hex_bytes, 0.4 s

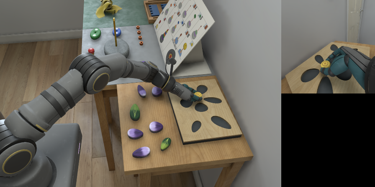R 216 736 676, 74 57 36, 43 0 -90, 14, tips 13 21 104, 13 58 105, 5 38 53. Base. Camera 778, 0 73 68, 100 0 0

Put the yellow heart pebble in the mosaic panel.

7B58038327F58087FCFFF7F377781F7ED88181D800800800800800800
